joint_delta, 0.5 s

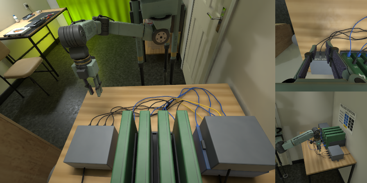R joints 90 105 -75 89 104 -98 10, 637 -366 170, 13 -3 -99, 12 99 -1, 28. Torso joints 588. Camera 1054 -142 592, -67 -5 -74, 5 99 -11

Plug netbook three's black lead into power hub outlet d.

R517508515519518488508500
